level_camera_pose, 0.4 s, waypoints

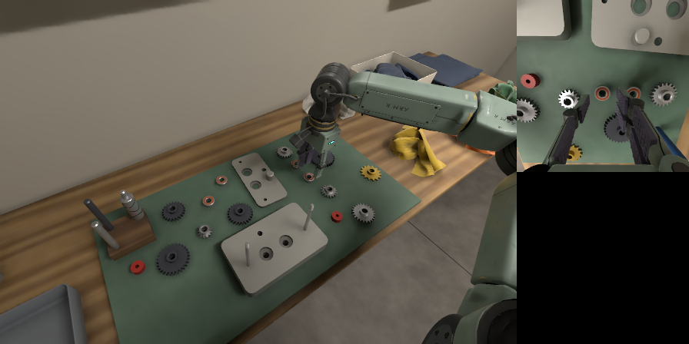R 151 515 475, 0 100 0, -54 0 84, 44. Base. Camera 1421, 1 75 66, 100 -1 0
R538629369500600500446500584044 B500500500

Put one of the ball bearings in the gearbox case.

R538635369
